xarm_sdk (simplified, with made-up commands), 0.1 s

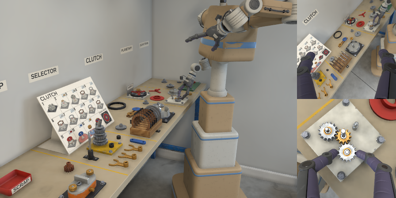R 194 -201 888, 47 14 -87, 29 -96 0, 36, tips 0 -26 146, 0 27 146. L 247 386 1342, 36 -77 -53, -92 -21 -32, 126, tips 0 75 146, 0 -74 147. Base. Camera 633 1641 1511, -10 -94 -32, -99 11 0
right.set_servo_cartesian([193.7, -200.8, 888.1, 179.7, -29.0, 17.0])
right.set_gripper_position(241)
right.move_thumb(0.0, -25.6, 145.8)
right.move_index(0.0, 26.8, 146.3)
left.set_servo_cartesian([246.7, 386.1, 1342.4, -149.1, -51.5, -102.3])
left.set_gripper_position(850)
left.move_thumb(0.0, 74.6, 146.0)
left.move_index(0.0, -74.1, 146.5)
base.move(0.0, 0.0, 0.0)

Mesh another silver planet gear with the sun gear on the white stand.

right.set_servo_cartesian([193.6, -200.8, 888.1, 179.7, -29.0, 17.0])
right.set_gripper_position(290)
right.move_thumb(0.0, -29.1, 145.8)
right.move_index(0.0, 30.3, 146.3)
left.set_servo_cartesian([246.7, 385.8, 1342.5, -149.3, -51.6, -102.2])
base.move(0.0, -0.1, 0.0)
